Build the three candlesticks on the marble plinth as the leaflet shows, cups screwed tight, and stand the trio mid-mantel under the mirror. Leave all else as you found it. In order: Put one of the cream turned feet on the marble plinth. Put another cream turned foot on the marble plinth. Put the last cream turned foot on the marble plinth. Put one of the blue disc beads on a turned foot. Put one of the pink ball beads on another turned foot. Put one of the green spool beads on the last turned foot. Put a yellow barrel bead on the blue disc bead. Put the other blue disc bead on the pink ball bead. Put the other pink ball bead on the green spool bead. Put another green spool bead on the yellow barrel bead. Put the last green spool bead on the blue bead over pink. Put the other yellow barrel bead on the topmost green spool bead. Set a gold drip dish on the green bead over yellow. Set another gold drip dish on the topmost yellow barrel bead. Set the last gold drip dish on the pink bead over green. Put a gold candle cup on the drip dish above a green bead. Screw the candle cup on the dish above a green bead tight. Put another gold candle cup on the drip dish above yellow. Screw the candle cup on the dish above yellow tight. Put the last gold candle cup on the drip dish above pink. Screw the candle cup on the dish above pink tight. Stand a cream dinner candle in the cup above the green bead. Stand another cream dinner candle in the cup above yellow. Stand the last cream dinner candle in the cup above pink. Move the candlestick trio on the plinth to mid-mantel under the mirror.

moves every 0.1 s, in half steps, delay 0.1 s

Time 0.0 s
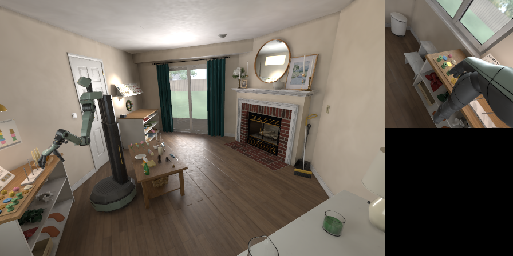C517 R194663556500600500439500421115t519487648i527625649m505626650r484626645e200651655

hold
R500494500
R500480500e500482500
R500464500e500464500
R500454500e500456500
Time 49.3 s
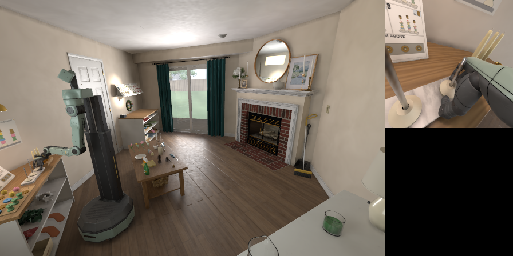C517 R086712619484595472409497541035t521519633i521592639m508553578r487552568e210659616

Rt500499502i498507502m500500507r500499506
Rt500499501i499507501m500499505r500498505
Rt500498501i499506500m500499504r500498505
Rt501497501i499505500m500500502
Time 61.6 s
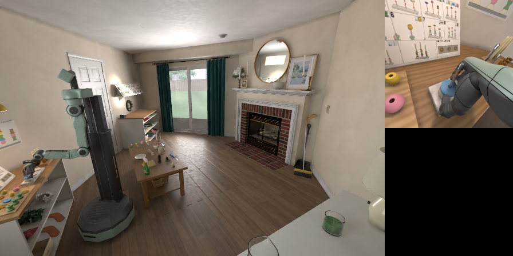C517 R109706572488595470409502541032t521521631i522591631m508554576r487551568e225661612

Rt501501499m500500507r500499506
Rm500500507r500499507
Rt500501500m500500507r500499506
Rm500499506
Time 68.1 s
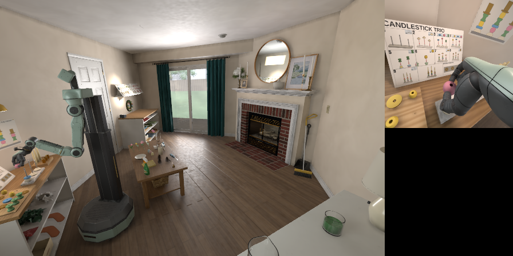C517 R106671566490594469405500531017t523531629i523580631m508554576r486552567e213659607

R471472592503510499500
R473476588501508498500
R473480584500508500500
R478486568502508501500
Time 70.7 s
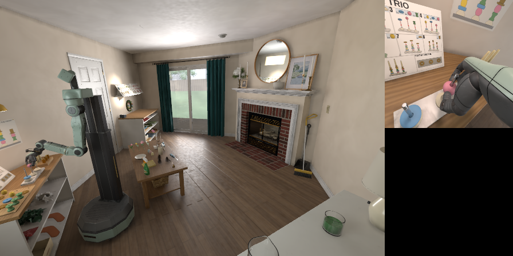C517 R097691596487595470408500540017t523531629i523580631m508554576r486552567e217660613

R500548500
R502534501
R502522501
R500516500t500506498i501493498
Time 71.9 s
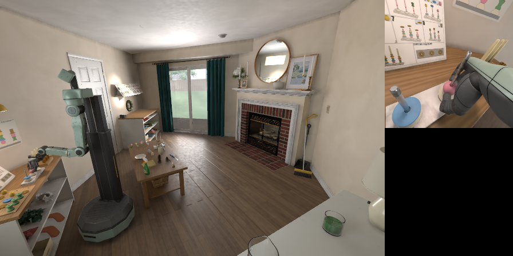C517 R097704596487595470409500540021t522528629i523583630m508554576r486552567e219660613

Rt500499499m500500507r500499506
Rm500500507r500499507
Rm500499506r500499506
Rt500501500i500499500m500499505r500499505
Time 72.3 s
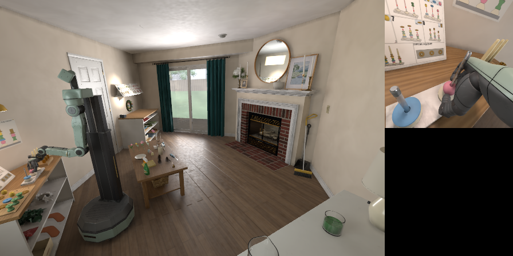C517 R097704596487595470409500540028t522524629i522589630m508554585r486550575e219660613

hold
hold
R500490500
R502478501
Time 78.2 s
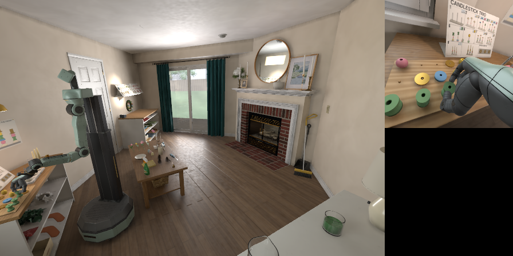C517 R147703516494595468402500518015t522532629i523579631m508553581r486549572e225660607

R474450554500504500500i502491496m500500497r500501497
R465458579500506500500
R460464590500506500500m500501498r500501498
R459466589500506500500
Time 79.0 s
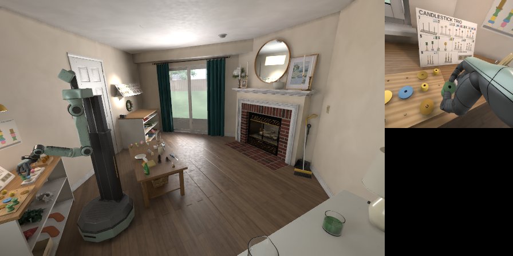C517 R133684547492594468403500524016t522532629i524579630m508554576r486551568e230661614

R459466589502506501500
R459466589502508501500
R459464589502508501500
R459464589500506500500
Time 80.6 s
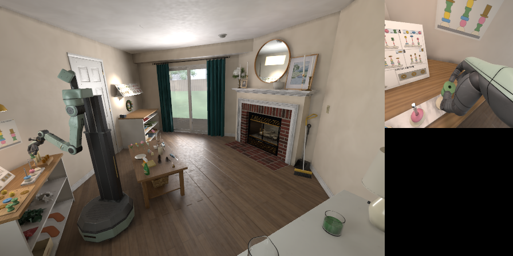C517 R087670618488594470408501540016t522532629i524579630m508554576r486551568e200656618

R498514499501502503500
hold
hold
hold
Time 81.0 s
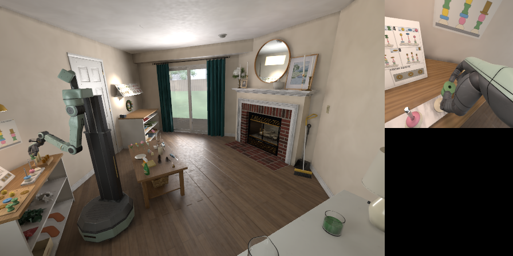C517 R086673619487594470409500541016t522532629i524579630m508554576r486551568e200656618

hold
R500506500501500498500
R502510501500500496500
R500512500500500496500
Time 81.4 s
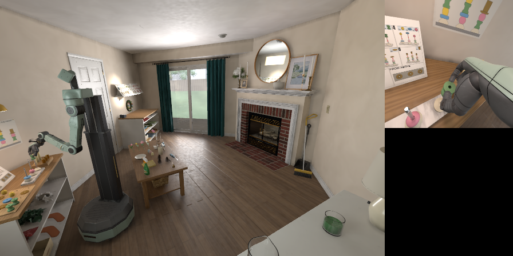C517 R086674619487595470409501541016t522532629i524579630m508554576r486551568e200656618

R500514500
R500518500
R503522499
R501538498
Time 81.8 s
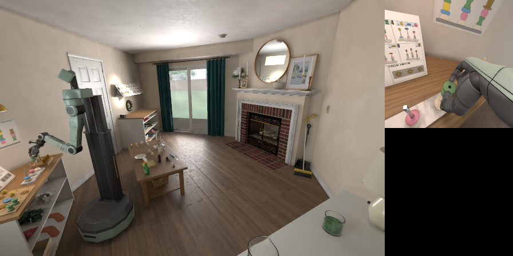C517 R086678619489595470409502541016t522532629i524579630m508554576r486551568e200656618

R500556500
R500566500
R500566500
R502554501
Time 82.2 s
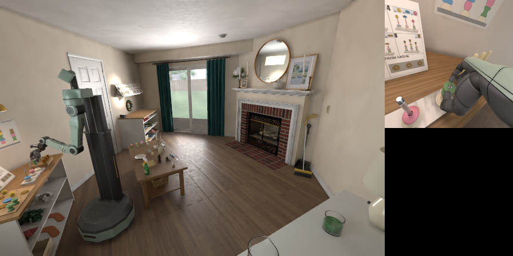C517 R086690619489595470409502541016t522532629i524579630m508554576r486551568e204657617

R502540501
R500528500
R500520500t501506498i501493498
R500510500t500502499i500498499
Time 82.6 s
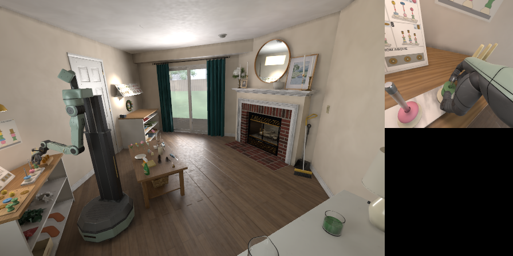C517 R086699619489595470409502541016t522532629i524579630m508554576r486551568e206658617

Rt500499500i500501500
hold
Rt500499500
Rt500499500i500500499
Rt500496500i500503499
Rt500494501i499506500m500499504r500499503
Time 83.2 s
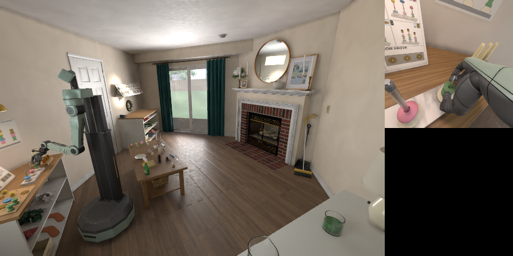C517 R086700619489595470409502541018t523530629i524581631m508554576r486551568e206658617

Rt500496499i499505500m500499508r500499506
Rt500500499i499502500m500498509r500499506
Rm500500507r500499507
Rm500500505r500499506
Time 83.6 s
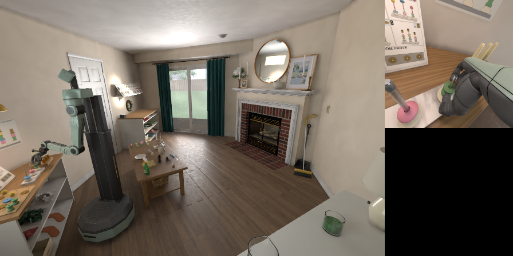C517 R086700619489595470409502541025t522525629i522587630m508552584r486550573e206658617

Rr500499504
Rm500500502
hold
R500498500r500500501
R500488500
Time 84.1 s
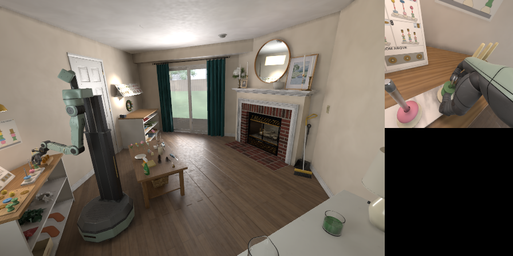C517 R086700619489595470409502541024t522526628i522586630m508552589r487549579e206658617

R500474500
R500450500
R500430500500498500500
R499412497500494500500
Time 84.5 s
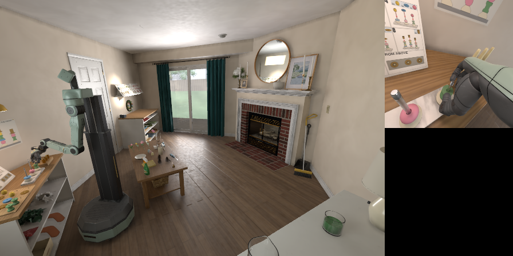C517 R086691619488595471409502541024t522526628i522586630m508552589r486549580e205658617

R500406491500494500500
R504416468500494500500
R508434440498492499500
R512458415498492499500
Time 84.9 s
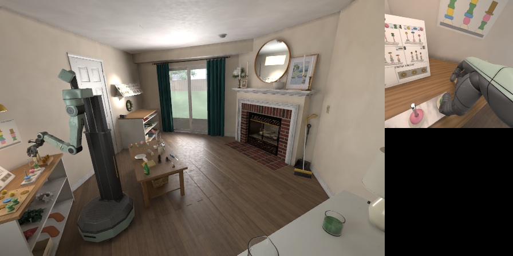C517 R086673615489595470407501537024t522526628i522586630m508552589r486549580e200656617

R513476399500492500500
R514492393500492500500
R514502393498492499500
R515512396498494499500
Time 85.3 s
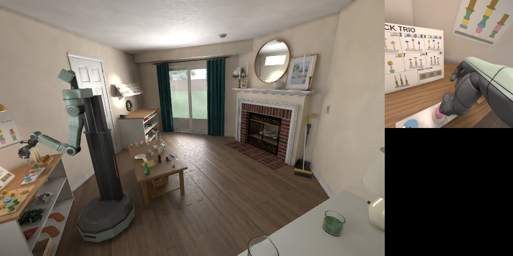C517 R089669593491595470405501532024t522526628i522586630m508552589r486549580e200656612

R515520396500494500500
R514528398499492502500
R512536401497492501500
R513544404498494499500
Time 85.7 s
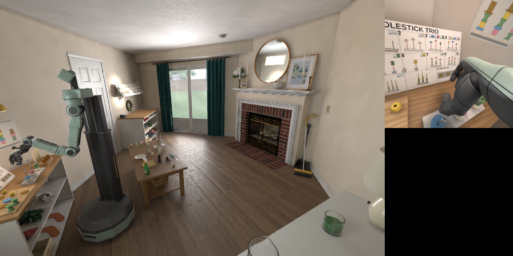C517 R093674570492595469404500527024t522526628i522586630m508552589r486549580e202657606

R513550408499494502500
R514556411499494502500
R514558411497494501500
R511558412497494501500
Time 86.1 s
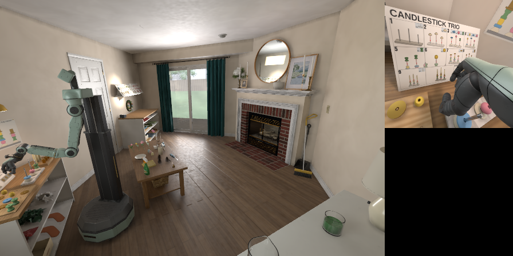C517 R095685550493595469403500522024t522526628i522586630m508552589r486549580e204657602

R511560416499494502500
R509560431499494502500
R508558449
R506546473
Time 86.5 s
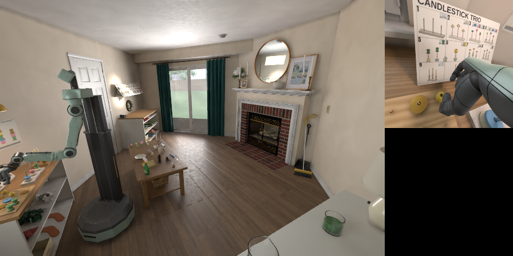C517 R098699533494595469402500518024t522526628i522586630m508552589r486549580e203656597

R502530492
R499514502
hold
R499500502500498500500
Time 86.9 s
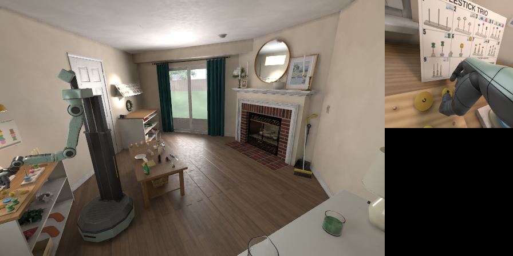C517 R098704530494595468402500518024t522526628i522586630m508552589r486549580e203656596

hold
hold
R500510500
R500524500
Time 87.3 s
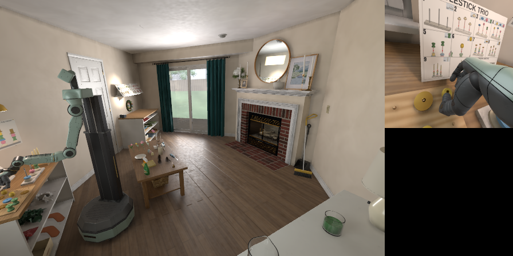C517 R098704530494595468402500517024t522526628i522586630m508552589r486549580e203656596

R499536502
R499540502
R502532501
R502522501
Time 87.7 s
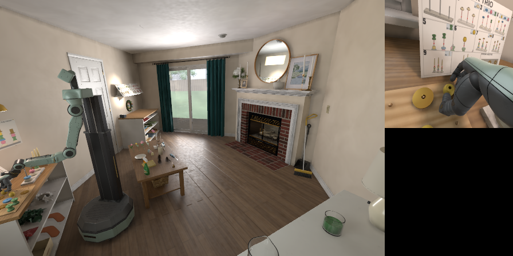C517 R098712531495595468401500517024t522526628i522586630m508552589r486549580e203656596

hold
hold
R500500500
Rt500503500i501497500
Rt500505500i501495500
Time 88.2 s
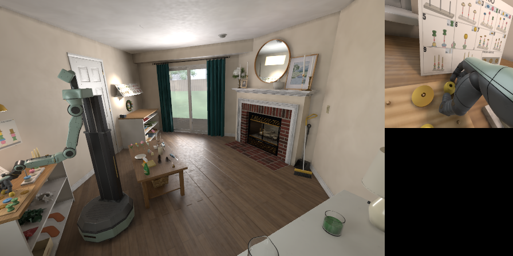C517 R098714531494595468402500517024t522526628i522586630m508552589r486549580e203656596

hold
Ri500495500
Ri500495500
Rt499501500i500495500
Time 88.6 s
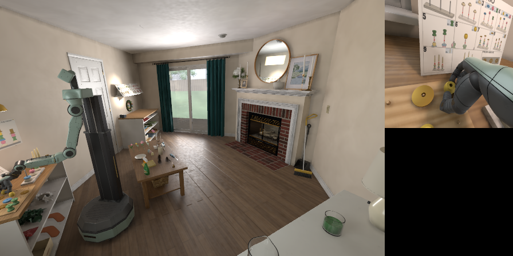C517 R098714531494595468402500517016t523531628i523581630m508552589r486549580e203656596

Rt500498500i500499500
Rt500502499i500498499m500500499r500500498
Rt501506498i501495497m500500496r500500496
Rt501508498i501493497
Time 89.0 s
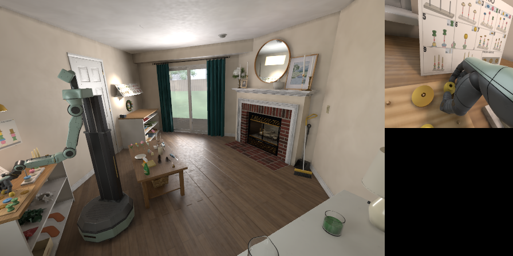C517 R098714531494595468402500517016t522531628i523578630m508552589r486549579e203656596

R500496500m500500496r500500496
R500490500t500508497i501491497m500500496r500500497
R500480500m500500496r500500497
R500468500t500508497m500500496r500501497
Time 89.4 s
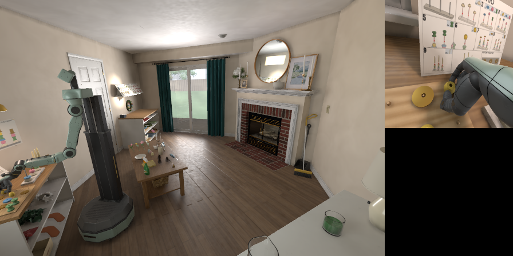C517 R098713531494595468402500517013t523533628i523578630m508552583r487549574e203656596

R502452505500502500500i502490496m500500496r500501497
R506438517500504500500
R511432538500506500500m500501497r500501497
R515436559500510500500
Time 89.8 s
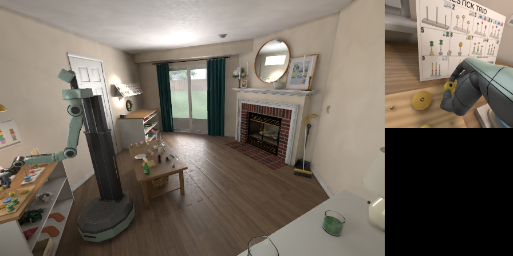C517 R099703532494595468402500519013t523533629i524578631m508552578r487550571e204656597

R519440575500512500500
R519442580501512498500m500501499r500501498
R521442581501514498500
R521442581501514498500
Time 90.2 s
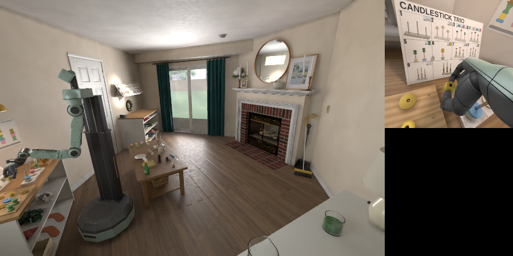C517 R102689547491594468404500527014t523533629i524578631m508554576r486551568e210658603

R520444578501512498500
R519448573501512498500
R516458562502512501500
R512474548503508499500
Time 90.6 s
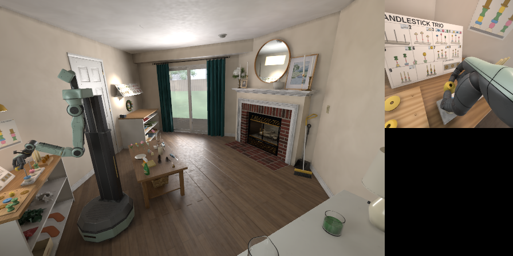C517 R107677564488594469407500536014t523533629i524578631m508554576r486551567e215659607

R507492532501506498500
R503508515
R501514507
hold
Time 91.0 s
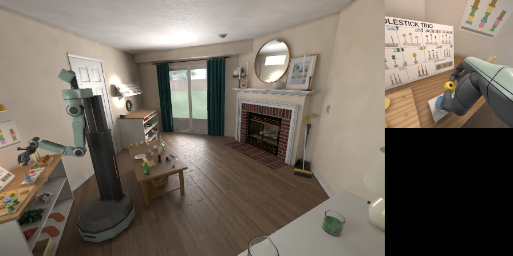C517 R109674572487594470409500541014t523533629i524578631m508554576r486551567e217660609

hold
hold
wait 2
R500506500
R500510500502500501500
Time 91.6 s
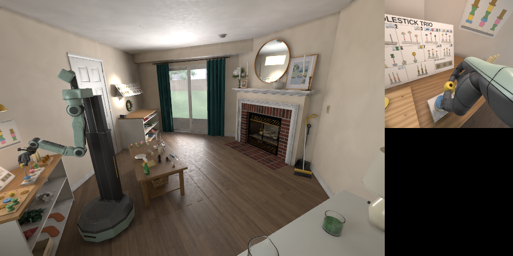C517 R109676572487595470409500541014t523533629i524578631m508554576r486551567e218660609

R502512501
R500514500
R500518500
R500522500
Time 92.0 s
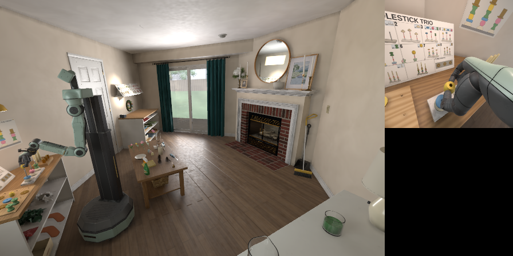C517 R109678572487595471409500541014t523533629i524578631m508554576r486551567e219660610

R500536500
R502554501
R501564503
R499562502
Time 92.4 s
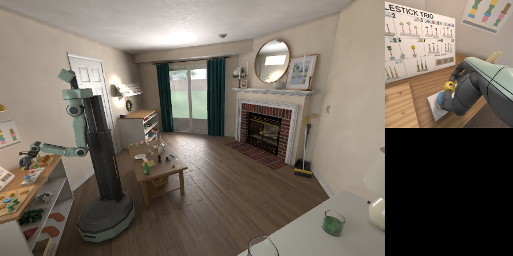C517 R109686572487595471409500541014t523533629i524578631m508554576r486551567e222660611

R500550500
R500538500
R500526500
R500518500500500500500t501506498i501493497
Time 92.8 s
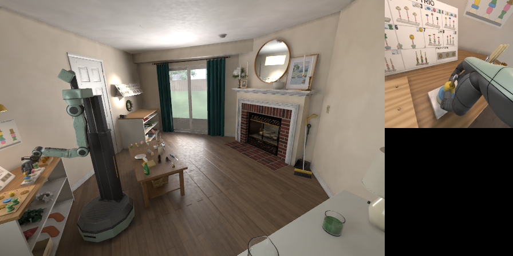C517 R109698572487595471409500541014t523533629i524578631m508554576r486551567e224661612

R500510500t500502499i500497499
Rt500499500i500501500
hold
Rt500499500i500501500
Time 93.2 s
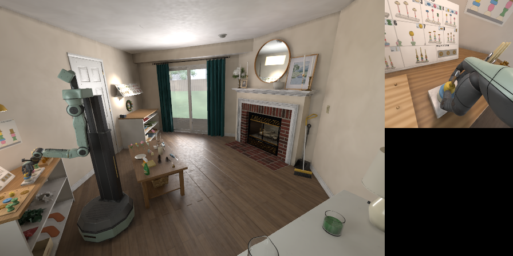C517 R109700572487595471409500541015t523532629i523579631m508554576r486551567e225661612

Rt500499500i500501500
Rt500497500i500503500
Rt500493501i500506500m500499504r500499504
Rt499495500i499504500m500500507r500498506
Rt500499499m500500507r500499506
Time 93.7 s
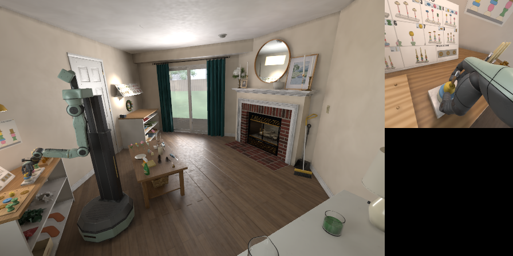C517 R109700572487595471409500541023t523527629i523584631m508553578r487551569e225661612

Rm500500507r500499507
Rt500501500m500499506r500499506
Rm500499505r500499505
hold
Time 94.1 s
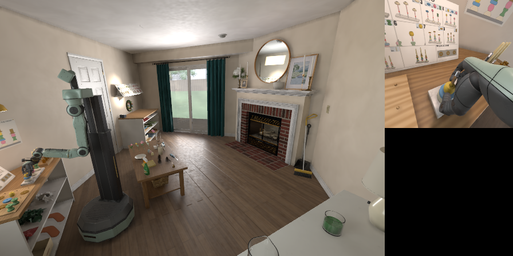C517 R109700572487595471409500541023t522527629i522585631m508553588r487549578e225661612

hold
R500488500
R502474501
R500450500500498500500
